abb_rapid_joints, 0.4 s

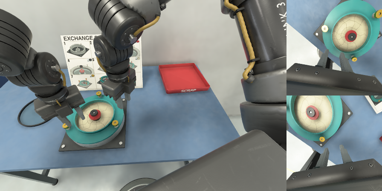R joints 131 9 -114 120 -56 27 164, 416 -74 174, 0 0 -100, 59 -81 0, 36. L joints 121 16 -105 122 -69 23 -151, 418 104 157, -1 0 -100, 23 -97 0, 36. Torso joints 653. Base. Camera 123 -30 527, 62 -26 -74, -39 -92 0
T_ROB_R: MoveAbsJ [130.7,9.5,-114.4,119.7,-55.7,26.9,163.5], vmax, fine, tool0;
T_ROB_R: g_MoveTo 35.7;
T_ROB_L: MoveAbsJ [120.8,16.4,-104.7,121.9,-69.0,22.6,-150.6], vmax, fine, tool0;
T_ROB_L: g_MoveTo 35.5;
Set_torso [652.7];
Set_base [0.0,0.0,0.0];

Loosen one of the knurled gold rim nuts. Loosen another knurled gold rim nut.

T_ROB_R: MoveAbsJ [124.3,1.0,-115.1,118.4,-53.0,19.3,158.6], vmax, fine, tool0;
T_ROB_L: MoveAbsJ [117.9,22.2,-113.6,117.7,-67.0,17.3,-155.5], vmax, fine, tool0;
Set_base [0.1,0.0,0.0];
